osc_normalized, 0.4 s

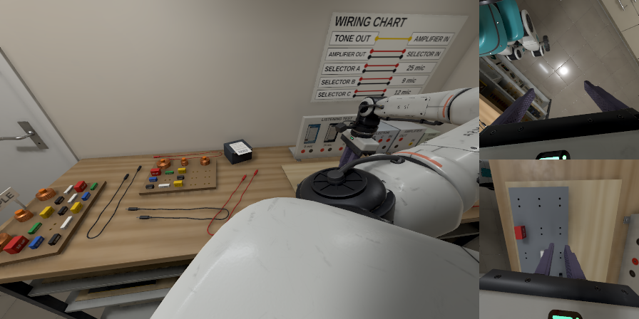R -47 -702 952, 0 1 -100, 39 -92 -1, 27. L 270 331 1142, 0 0 -100, 0 100 0, 128. Base. Head -64 35. Camera 108 -79 1358, 36 -74 -57, -90 -44 0

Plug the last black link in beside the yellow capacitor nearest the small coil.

[-0.444, -0.291, -0.012, -0.003, -0.006, 0.150, 0.58, 0.000, 0.000, 0.000, 0.000, 0.000, 0.000, -1.00, 0.000, 0.000, 0.000, 0.000, 0.000]
